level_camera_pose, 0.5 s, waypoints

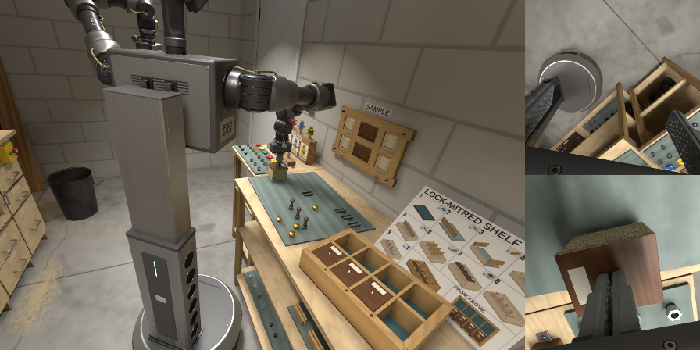R 137 556 1198, 1 100 0, -95 1 -32, 3. L -543 147 1311, 0 100 0, 59 0 81, 110. Base. Camera 1519, 4 47 88, 100 -8 0
R534639550501600500405501468003 L364537578500600500559500581110 B500500500

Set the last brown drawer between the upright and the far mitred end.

R534616550501600500405501468000 L364537577
